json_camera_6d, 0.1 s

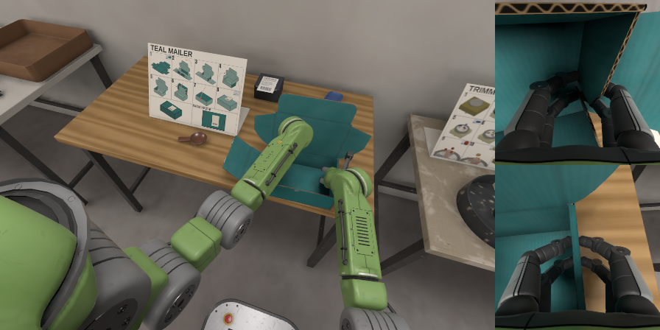R 304 44 814, 21 -3 98, 94 27 -20, 5, tips 18 -13 144, 18 8 143, -18 10 143, -18 -10 143. L 77 28 860, -22 46 86, -91 -41 -1, 0, tips 18 9 147, 18 -4 144, -18 -3 144, -18 10 147. Base. Camera 1501, 0 -60 -80
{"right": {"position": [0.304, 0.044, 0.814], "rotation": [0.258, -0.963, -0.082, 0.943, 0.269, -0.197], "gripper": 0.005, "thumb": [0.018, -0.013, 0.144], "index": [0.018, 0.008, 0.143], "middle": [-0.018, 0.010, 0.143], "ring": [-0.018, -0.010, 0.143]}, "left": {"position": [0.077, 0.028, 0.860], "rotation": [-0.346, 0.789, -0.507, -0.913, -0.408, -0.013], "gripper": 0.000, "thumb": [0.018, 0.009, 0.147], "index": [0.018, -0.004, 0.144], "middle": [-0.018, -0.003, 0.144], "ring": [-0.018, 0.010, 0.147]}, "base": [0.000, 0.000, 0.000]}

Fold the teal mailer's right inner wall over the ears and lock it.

{"right": {"position": [0.305, 0.049, 0.821], "rotation": [0.222, -0.971, -0.089, 0.954, 0.235, -0.188], "gripper": 0.000, "thumb": [0.018, -0.007, 0.142], "index": [0.018, 0.003, 0.141], "middle": [-0.018, 0.004, 0.142], "ring": [-0.018, -0.002, 0.141]}, "left": {"position": [0.076, 0.034, 0.867], "rotation": [-0.352, 0.785, -0.510, -0.910, -0.415, -0.011], "gripper": 0.000, "thumb": [0.018, -0.007, 0.139], "index": [0.018, 0.013, 0.135], "middle": [-0.018, 0.014, 0.135], "ring": [-0.018, -0.015, 0.134]}, "base": [0.000, 0.000, 0.000]}
